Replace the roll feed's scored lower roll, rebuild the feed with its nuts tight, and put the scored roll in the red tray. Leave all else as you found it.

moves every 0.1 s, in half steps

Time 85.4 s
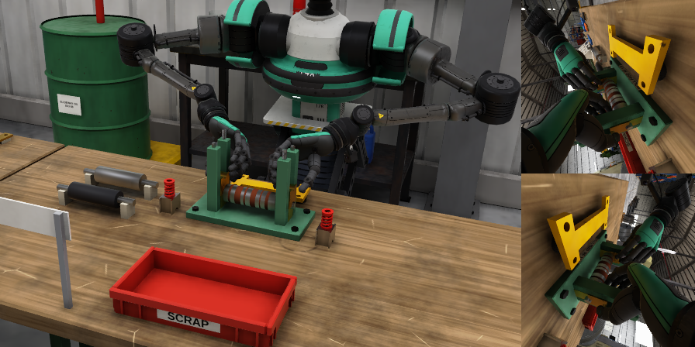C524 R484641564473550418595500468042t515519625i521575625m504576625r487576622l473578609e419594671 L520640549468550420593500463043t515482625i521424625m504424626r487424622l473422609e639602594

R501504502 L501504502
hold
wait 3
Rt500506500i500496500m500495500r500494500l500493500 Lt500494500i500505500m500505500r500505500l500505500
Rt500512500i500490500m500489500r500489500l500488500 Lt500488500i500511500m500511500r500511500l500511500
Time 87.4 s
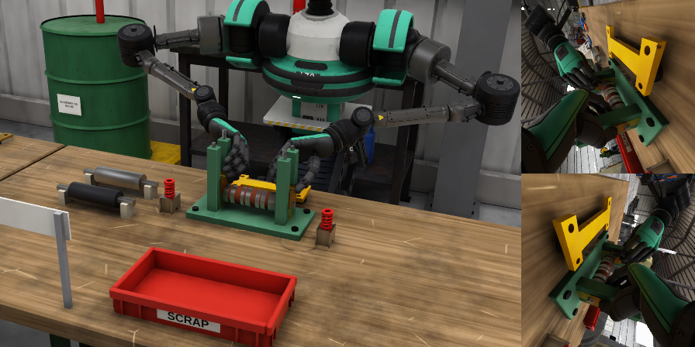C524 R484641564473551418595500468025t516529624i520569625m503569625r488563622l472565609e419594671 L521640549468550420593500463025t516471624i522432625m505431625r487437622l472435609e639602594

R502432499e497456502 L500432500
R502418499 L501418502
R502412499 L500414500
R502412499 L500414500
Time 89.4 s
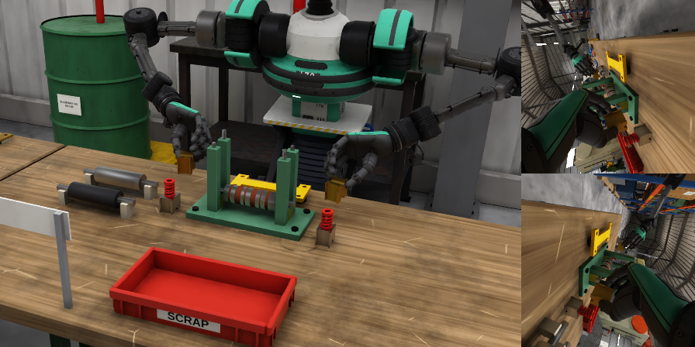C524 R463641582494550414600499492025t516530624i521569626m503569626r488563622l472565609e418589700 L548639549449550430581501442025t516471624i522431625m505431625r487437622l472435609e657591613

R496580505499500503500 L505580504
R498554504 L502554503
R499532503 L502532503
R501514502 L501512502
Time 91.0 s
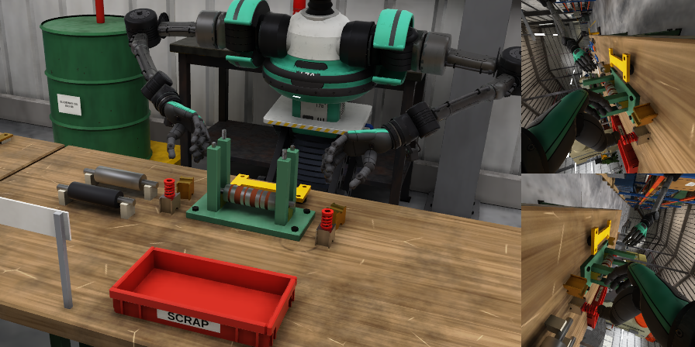C524 R461636582490553416599496486047t514518624i522579626m504579626r488575622l472577609e418589702 L548633550455555429586505449047t515483624i522421626m504421625r487425622l473422610e658590614

R476470496513528480500t501490500i499507500m500506499 L490414499524470504500i499494500m500493500r500489500
R473492498515532479500i500501500l500505500 L489424498525468505500m500498500l500494500
R470496498516536478500i500499500l499504500 L489420498529464505500
R467496497520540475500 L486412500532458505500
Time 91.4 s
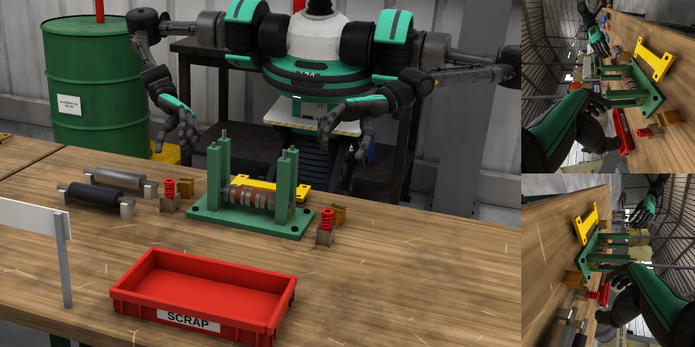C524 R455634582480565427591485461058t515511624i521583626m504583625r488583622l472585609e419588704 L546616550470567432595516474057t515489624i521417626m504417625r487417622l473414609e658588613

R462496496522544471500 L476416499535454506500
R457496497523548469500 L456436498538450507500
R453496494524550468500 L435460499539448508500
R451496494526552467500 L422480500539448508500
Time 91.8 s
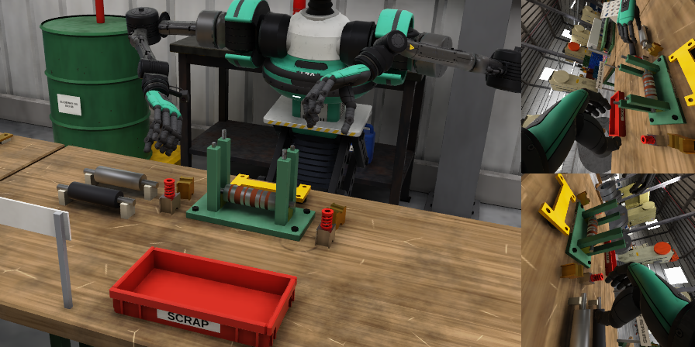C524 R445634582474582449567477429058t515510624i521583626m504583625r488584622l472586609e418588704 L536604550488583446596523515057t515489624i521417626m504417625r487417622l473414609e648587600

R452496495526552467500 L415494500540448507500e395490411
R452496495524552468500 L413498501540448507500e385482422
R452496495524552468500 L413498501539448506500
R452496495524550468500 L414500503539450506500
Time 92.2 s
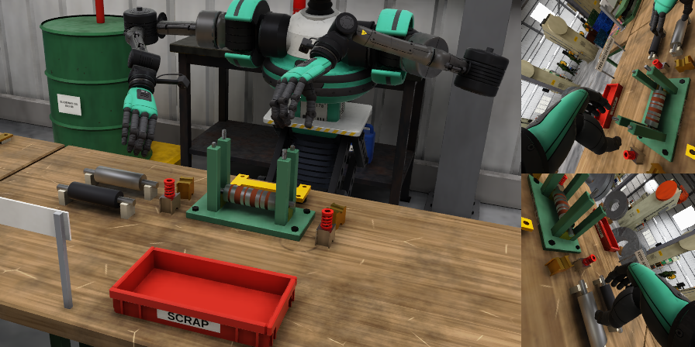C524 R435634582481595476529482406058t515510624i521583626m504583625r488584622l472586609e417587699 L519604551500596471581517556057t515489624i521417626m504417625r487417622l473414609e624584583

R452498495525550469500 L416502502539450508500
R452498495524550470500 L417500501538450507500
R457502497520544473500 L429506501532456505500
R467512497516532480500 L452522503522470505500
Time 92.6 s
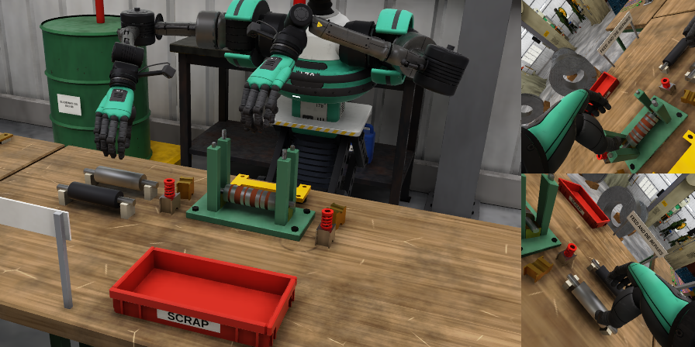C524 R425635581497600496493496400058t515510624i521583626m504583625r488584622l472586609e417586693 L502605552501600497557502582057t515489624i521417626m504417625r487417622l473414609e600582577

R481518500511520488500 L475530502512484504500
R493510500 L493518500
hold
hold
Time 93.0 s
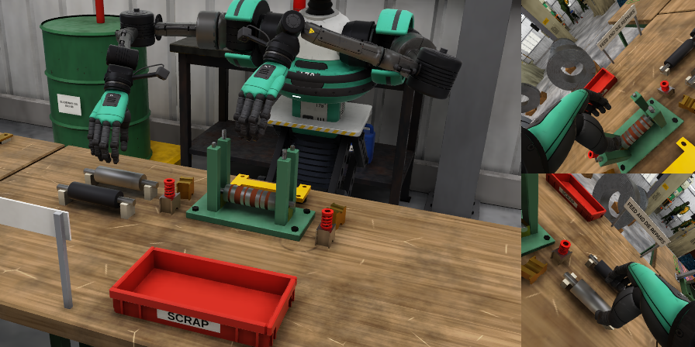C524 R424637581500600500487500401058t515510624i521583626m504583625r488584622l472586609e417586690 L500609552499600500554500584057t515489624i521417626m504417625r487417622l473414609e596584576

R501500502
hold
hold
hold
hold
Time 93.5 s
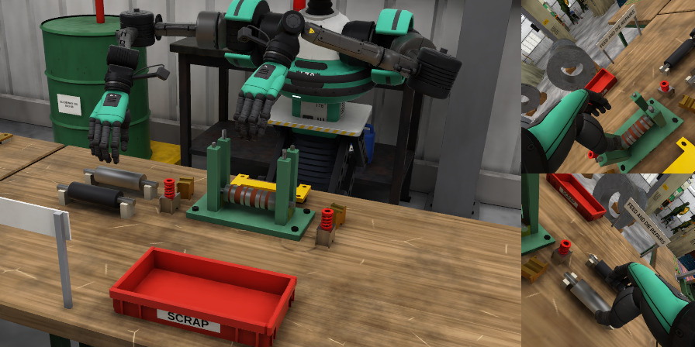C524 R424637582500600500487500401058t515510624i521583626m504583625r488584622l472586609e417587691 L500609552499600500554500584057t515489624i521417626m504417625r487417622l473414609e596584576

R500510500 L501522502e504502500
R502524499e500498496 L499550503
R502536499 L498578501
R502540499 L500596500
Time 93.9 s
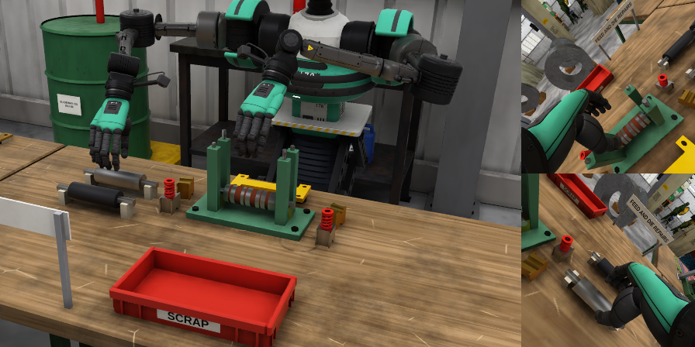C524 R424643581500600500487500401058t515510624i521583626m504583625r488584622l472586609e417586690 L500621552500600500554500584057t515489624i521417626m504417625r487417622l473414609e597587576

R503552501 L501606502
R500554500 L499604503500500500500
R501544502 L499592503e505534504
R501528502 L501576502
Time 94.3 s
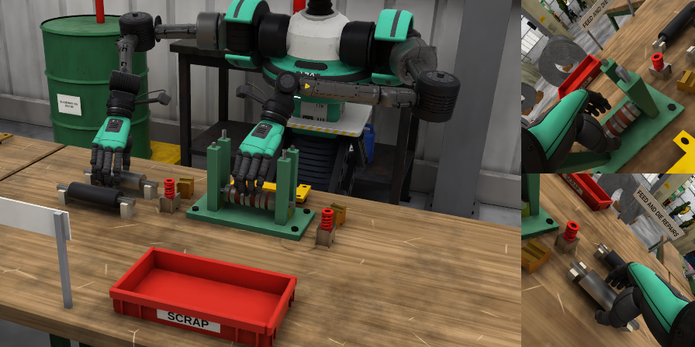C524 R424653581500600500487500401058t515510624i521583626m504583625r488584622l472586609e417589689 L500642552500600500554500584057t515489624i521417626m504417625r487417622l473414609e599597577

R500514500 L501552502
L501534502
L500516500
hold
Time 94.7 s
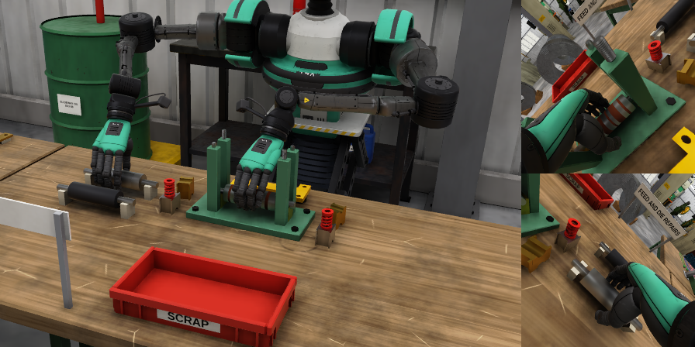C524 R424654581500600500487500401058t515510624i521583626m504583625r488584622l472586609e417589689 L500649552500600500554500584057t515489624i521417626m504417625r487417622l473414609e599600578

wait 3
Rt500504500i500497500m500498500r500497500l500497500 Lt500496500i500502500m500503500r500503500l500502500
Rt500509500i500492500m500492500r500492500l500491500 Lt500490500i500508500m500508500r500508500l500507500
Rt500512500i500488500m500488500r500488500l500488500 Lt500487500i500512500m500512500r500512500l500511500
Rt500511500i500488500m500488500r500488500l500488500 Lt500489500i500512500m500512500r500512500l500510500
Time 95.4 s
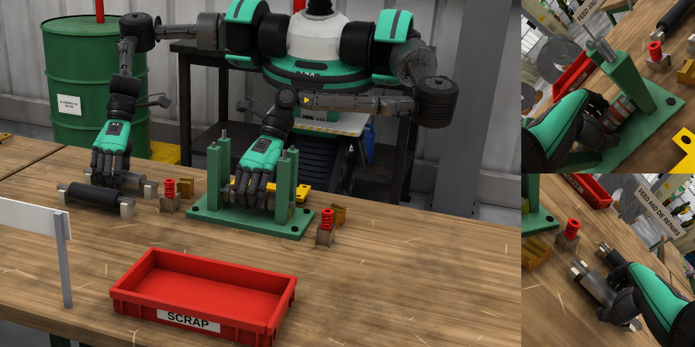C524 R424654581500600500487500401043t515518624i521576626m504576625r488576622l472577609e417589689 L500649552500600500554500584042t515481624i521424626m504424625r487424622l473421610e599600578

Rt500510500i500489500m500489500r500489500l500493500 Lt500490500i500503500m500511500r500510500l500510500
R501498502t501504499i499496499m500501500r500496500 Lt501494498i499506498m500501499r500503500l500504500
Rt502519495i499489497m500499499 Lt502478493i499514496m500503497r500502499
Rt503533488i499482494m501495497 Lt503465486i499522494m500507496r500500499
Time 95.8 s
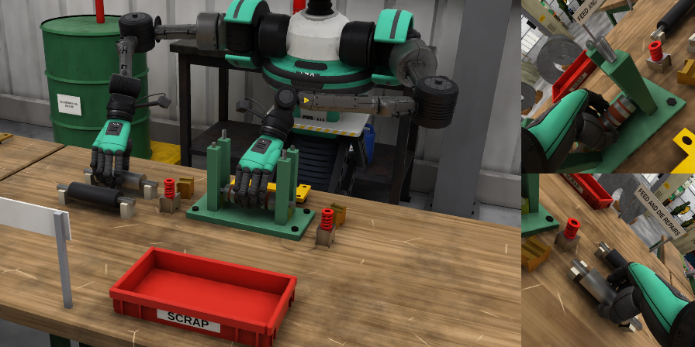C524 R424654581500600500487500401034t515523624i521572626m504571625r488568622l472570609e417589689 L500649552500600500554500584034t516476624i521426625m504428625r487431622l473429610e599600578

Rt504536486i499479493m501492497 Lt502472491i500518496m500507498r500503499
Rt503537485i499475492m501489497r500499499l501499500 Lt502476493i500519496m500508498r501504499l500502500
Rt503535486i499474492m500489497r500495499l501496500 Lt502473491i499521495m500510498r501505499l500503500
Rr500493498 Lt502468488i499523494m500510497r501505499
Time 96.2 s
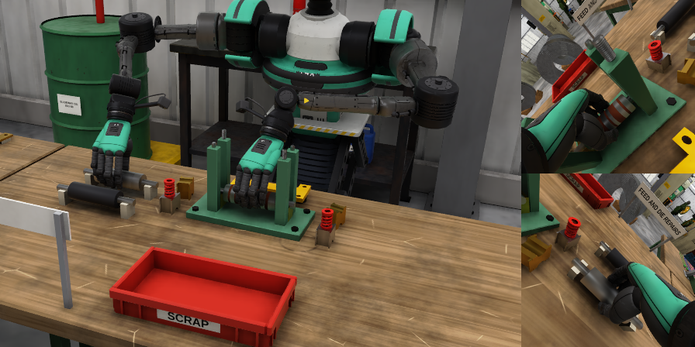C524 R424655582500600500487500401030t516526623i520572625m504569625r488568622l473569609e417589689 L500649552500600500554500584032t516475624i521427626m504429625r488431621l473430610e599600578

Rr500494498l500497500 Lt502469489i499522494
Lt501475492i500518496m500507498r500504499
hold
R500494500t503537485r501496499
R502492499 L502494503t501475492
hold
Lt501473491i499519495m501508497
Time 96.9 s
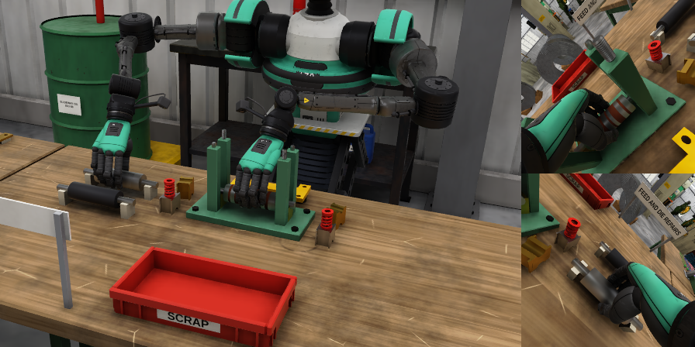C524 R424654581500600500487500401030t515525624i520571625m504569625r488567621l473566609e417589689 L500649552500600500554500584032t515475624i521427626m504429625r487432621l473432610e599600578

R501492502 Lt502469489i499521494m501509497
Lt502466486i499523493m501510496r501505499
Ll500486500
Ll501488500
Li500519495l501489499
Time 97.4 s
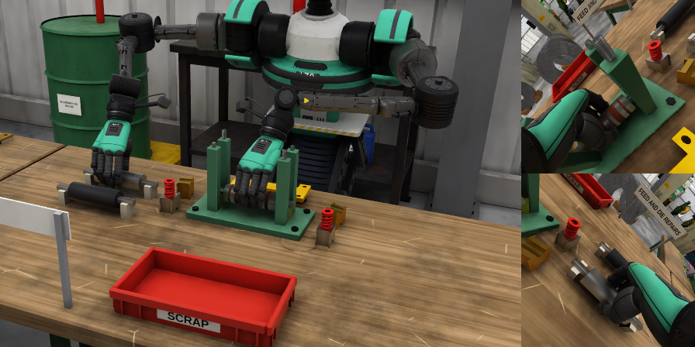C524 R424654581500600500487500401030t515525624i520571625m504569625r488567621l473566609e417589689 L500649552500600500554500584032t516475624i520427626m504429625r488432622l473420610e599600578

Ll500493499
Lt502467487
hold
Ll500498500
hold
Rt502537485i500475492
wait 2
Ri500482495l500514500
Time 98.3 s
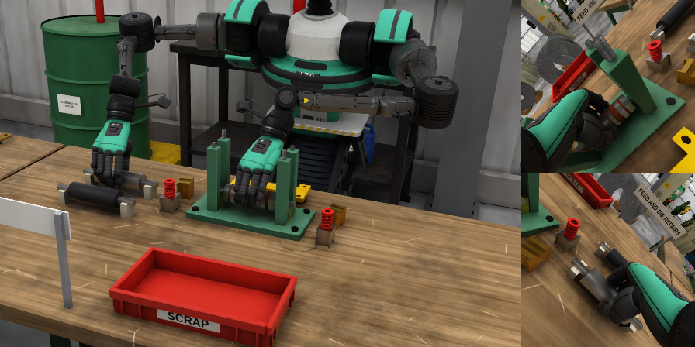C524 R424654581500600500487500401030t515525624i521571626m504569625r488567621l473566609e417589689 L500649552500600500554500584032t516474624i521427626m505429625r488431622l473413609e599600578

Rl502513500
Rl501511500
Rl501506500
Rl500505500
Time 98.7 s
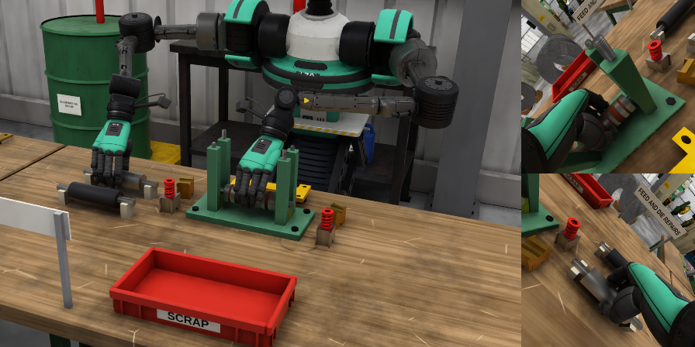C524 R424654581500600500487500401030t515525624i521571626m504569625r488567622l473581610e417589689 L500649552500600500554500584032t516474624i521427626m505429625r488431622l473413609e599600578

Ri500484496l499505500
Rl499504500
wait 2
R503480501 L501482502
R502464499 L501468502
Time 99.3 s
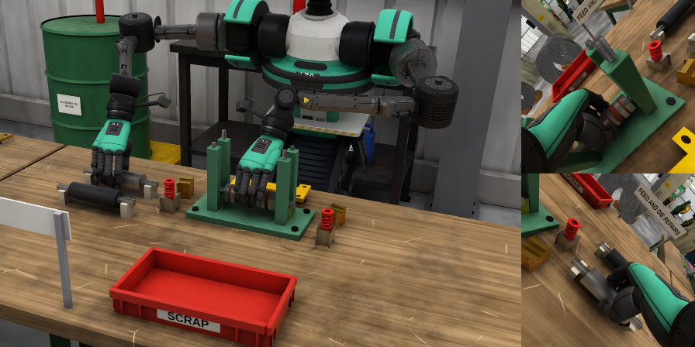C524 R424654581500600501487501401031t516525624i522572626m504569625r488567622l472586610e417589689 L500648552500600501554499584032t516475624i521427626m505429625r488431622l473413609e599600578

R502438499 L501442502
R504418502 L504422502
R506400506 L504402502e497458495
R503398505 L502400503e494456494
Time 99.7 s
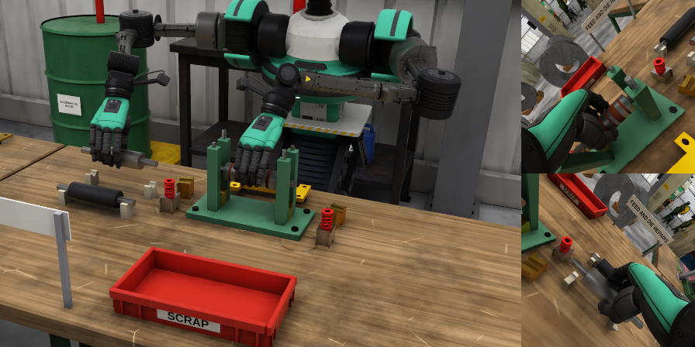C524 R424638581500600500487500401030t515526624i522573626m504570625r488568622l472586610e417587690 L500633552500600500554500584032t516475624i521427626m505429625r488431622l473413609e599595577

R502400503 L501402502e492458495
R502408503 L502412503e489464498
R503404501 L501408502e490462499
R504404502 L502408503e493460500
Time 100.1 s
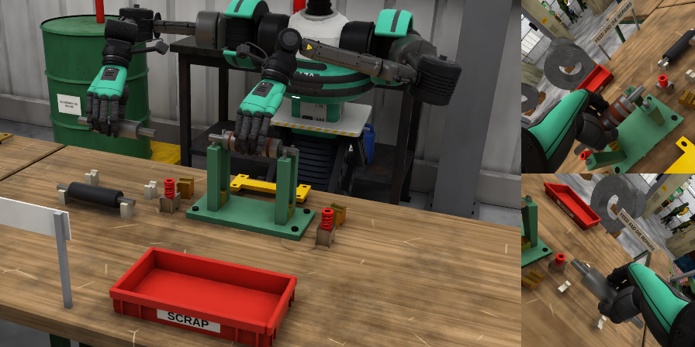C524 R424620581500600500487500401030t515526624i522573626m504570625r488568622l472586610e417583690 L500616552500600500554500584032t516475624i521427626m505429625r488431622l473413609e597587576

R505406504 L505410504e488460500
R509410503 L510414501e494464502
R537434491e502478477 L538434489e525478503
R573460477e502478463 L575460476e558492505
